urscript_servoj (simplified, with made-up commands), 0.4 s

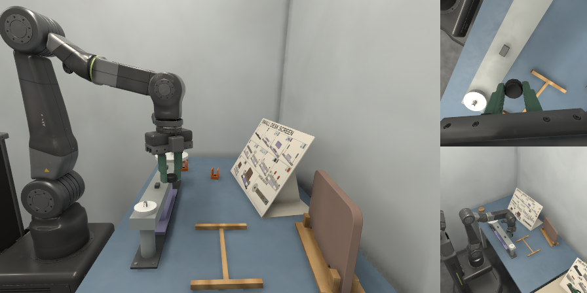R joints 3 9 93 0 78 -129, 414 -79 172, 0 1 -100, 80 60 1, 30. Torso joints 257. Base. Camera 507 -652 405, 6 97 -25, 100 -6 3
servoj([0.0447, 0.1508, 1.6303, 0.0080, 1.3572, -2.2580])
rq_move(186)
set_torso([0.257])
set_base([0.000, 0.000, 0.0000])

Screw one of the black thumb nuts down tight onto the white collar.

servoj([0.2764, 0.1155, 1.6272, -0.0013, 1.4017, -2.6167])
rq_move(252)
set_base([0.000, 0.000, -0.0001])
